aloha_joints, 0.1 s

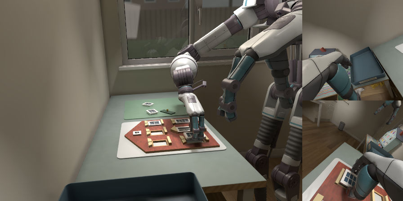R joints 58 31 -79 95 68 -48 -20, 572 66 49, 0 0 -100, 22 98 0, 51, tips 21 23 153, 30 94 155, 6 95 154. L joints 32 59 -14 103 52 -73 19, 674 483 299, 2 0 -100, -100 0 -2, 119, tips 21 13 152, 30 -130 154, 6 -130 154. Torso joints 570. Base. Camera 977 780 418, -28 -92 -26, -95 30 -5
[0.566, 1.023, -0.248, 1.796, 0.910, -1.279, 0.337, 1.00, 0.021, 0.013, 0.152, 0.030, -0.130, 0.154, 0.006, -0.130, 0.154, 1.014, 0.540, -1.377, 1.662, 1.195, -0.833, -0.342, 0.43, 0.021, 0.023, 0.153, 0.030, 0.094, 0.155, 0.006, 0.095, 0.154, 0.570, 0.000, 0.000, 0.000]

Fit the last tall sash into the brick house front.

[0.566, 1.023, -0.248, 1.796, 0.910, -1.279, 0.337, 1.00, 0.021, 0.013, 0.152, 0.030, -0.130, 0.154, 0.006, -0.130, 0.154, 1.008, 0.539, -1.379, 1.655, 1.194, -0.827, -0.349, 0.30, 0.022, 0.036, 0.151, 0.030, 0.085, 0.154, 0.006, 0.090, 0.153, 0.570, 0.000, 0.000, 0.000]
